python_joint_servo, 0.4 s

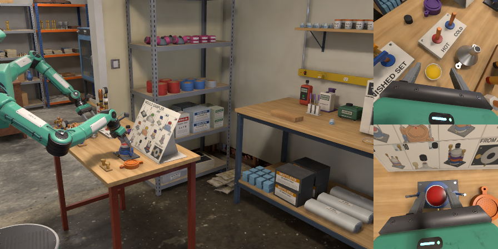R joints 54 35 -61 91 -132 69 27, 713 -172 81, 46 18 -87, 36 -93 0, 55. L joints -66 118 25 100 -30 13 -67, 596 389 73, 44 -46 -77, -72 -69 -1, 77. Torso joints 706. Base. Camera 331 -2049 788, 36 88 -30, 93 -38 0
right.servo_j([0.939, 0.616, -1.060, 1.592, -2.302, 1.211, 0.479])
right.gripper.move(0.055)
left.servo_j([-1.146, 2.061, 0.442, 1.752, -0.517, 0.221, -1.176])
left.gripper.move(0.077)
torso.move(0.706)
base.move(0.000, 0.000, 0.000)

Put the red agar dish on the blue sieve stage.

right.servo_j([0.930, 0.607, -1.065, 1.578, -2.324, 1.200, 0.495])
right.gripper.move(0.053)
base.move(0.000, 0.000, 0.001)
